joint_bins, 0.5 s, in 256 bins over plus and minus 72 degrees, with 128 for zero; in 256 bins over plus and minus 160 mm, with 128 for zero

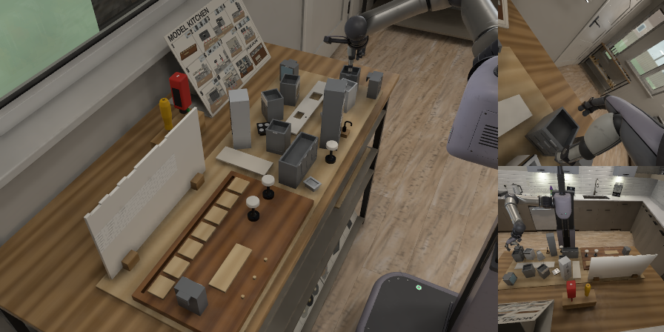R joints 120 60 41 98 -112 -83 122, 489 -380 125, 0 0 -100, 12 -99 0, 69, tips 12 -2 105, 20 80 105, 5 80 106, -8 33 55. Torso joints 825. Base. Camera 104 980 993, 37 -62 -69, -88 -48 -4

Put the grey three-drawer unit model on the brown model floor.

120 124 126 123 127 136 133 218 128 128 128 128 128 128 128 128 128 128 128 128 128 128 128 128
